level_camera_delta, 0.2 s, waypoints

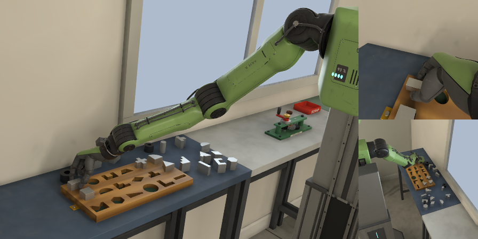R -239 742 1252, -31 89 -33, -68 4 74, 19, tips 16 23 124, 15 71 125, 6 44 74, -10 40 66. Camera 786, 4 37 93, 99 -12 0

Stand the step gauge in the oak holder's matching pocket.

R501489500501500501501t500500500i500500500m500500500r500500500
